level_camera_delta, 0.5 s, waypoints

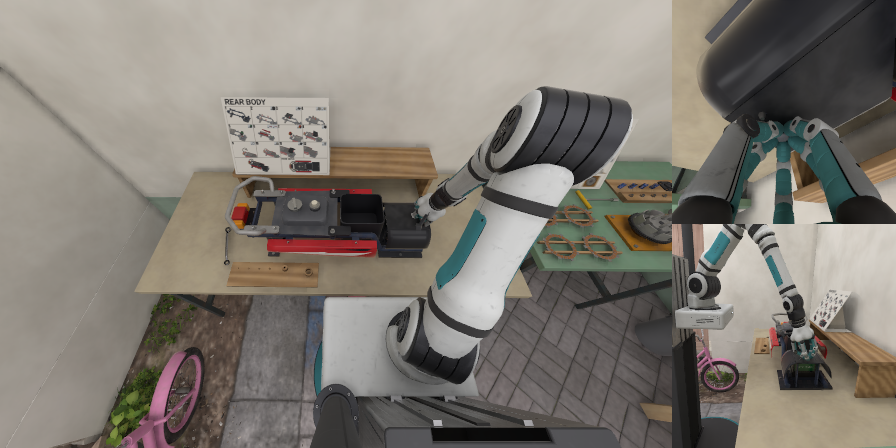R 349 749 531, 1 94 34, 1 -34 94, 11, tips 0 -14 145, 13 -5 147, 8 10 146, -9 11 146, -14 -5 147. Base. Head 0 57. Camera 906, 0 84 54, 100 0 0

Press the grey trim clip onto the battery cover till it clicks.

R500500500500500500505t500497499i502500499m501502499r499502499l498500499 B500500500
